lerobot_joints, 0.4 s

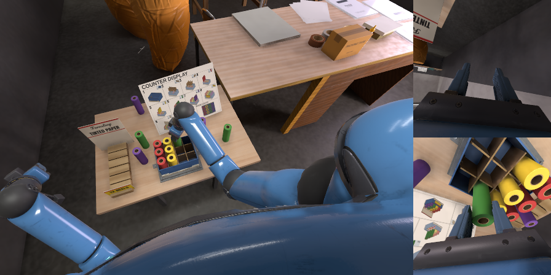R joints -17 17 93 8 -94 -25, 559 -37 1030, 21 21 -95, -70 72 0, 40. L joints 32 -3 133 0 -78 0, 475 458 1189, 68 41 -60, -52 86 0, 47. Torso joints 845. Base. Camera 94 -23 1755, 48 -17 -86, -34 -94 0
{"right_j1.pos": -17.0, "right_j2.pos": 16.6, "right_j3.pos": 92.9, "right_j4.pos": 8.1, "right_j5.pos": -94.0, "right_j6.pos": -25.4, "right_grip.pos": 43, "left_j1.pos": 31.8, "left_j2.pos": -2.7, "left_j3.pos": 133.4, "left_j4.pos": 0.5, "left_j5.pos": -77.8, "left_j6.pos": -0.5, "left_grip.pos": 50, "t1.pos": 844.7, "forward.pos": 0.0, "left.pos": 0.0, "turn_left.pos": 0.0}

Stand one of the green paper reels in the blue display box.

{"right_j1.pos": -17.0, "right_j2.pos": 15.3, "right_j3.pos": 87.0, "right_j4.pos": 8.1, "right_j5.pos": -86.7, "right_j6.pos": -26.4, "right_grip.pos": 32, "left_j1.pos": 31.8, "left_j2.pos": -2.7, "left_j3.pos": 133.4, "left_j4.pos": 0.5, "left_j5.pos": -77.7, "left_j6.pos": -0.5, "left_grip.pos": 50, "t1.pos": 844.8, "forward.pos": 0.0, "left.pos": 0.1, "turn_left.pos": 0.0}
